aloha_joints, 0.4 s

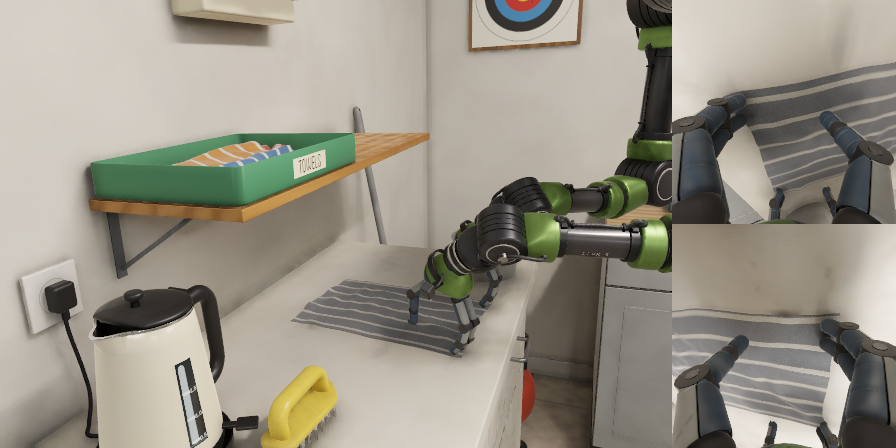R joints -52 -3 100 -46 -67 -118, 424 58 29, 24 -2 -97, -97 5 -24, 79, tips 0 -49 145, 12 47 147, -12 47 147. L joints 18 -22 116 36 -52 133, 425 260 29, 23 -7 -97, 93 -29 24, 81, tips 0 49 146, 12 -49 147, -12 -49 146. Torso joints 760. Base. Camera 162 1137 482, 44 -86 -26, -89 -45 -5
[0.320, -0.382, 2.032, 0.632, -0.915, 2.320, 0.64, 0.000, 0.049, 0.146, 0.012, -0.049, 0.147, -0.012, -0.049, 0.146, -0.910, -0.056, 1.748, -0.799, -1.174, -2.064, 0.63, 0.000, -0.049, 0.145, 0.012, 0.047, 0.147, -0.012, 0.047, 0.147, 0.760, 0.000, 0.000, 0.000]

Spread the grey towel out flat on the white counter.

[0.324, -0.387, 2.026, 0.646, -0.908, 2.307, 0.66, 0.000, 0.049, 0.146, 0.012, -0.050, 0.147, -0.012, -0.051, 0.147, -0.909, -0.053, 1.772, -0.833, -1.172, -2.070, 0.65, 0.000, -0.049, 0.145, 0.012, 0.050, 0.146, -0.012, 0.050, 0.147, 0.760, 0.000, 0.000, 0.000]
